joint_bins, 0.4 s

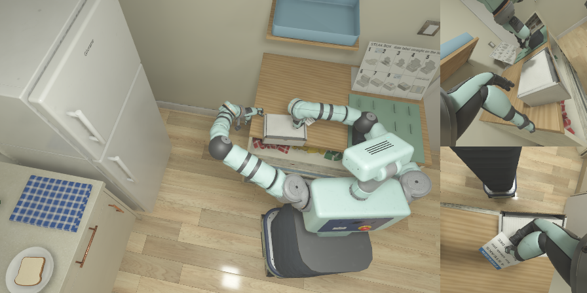R joints 98 5 -68 68 123 -134 0, 462 72 1047, 52 -64 -56, -36 44 -83, 0, tips 13 35 103, 18 42 104, 3 41 105. L joints 106 86 -124 93 -17 51 71, 491 316 1025, 9 -24 -97, -37 89 -26, 80, tips 13 7 104, 18 -85 105, 3 -86 105. Torso joints 279. Base. Camera -258 495 2250, 44 0 -90, -3 -100 -1

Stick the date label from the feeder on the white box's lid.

118 119 140 140 103 129 78 0 128 128 128 128 128 128 128 128 128 128 128 128 128 128 128 128 253 128 128 128 128 128 128 128 128 128 128 128 128 128
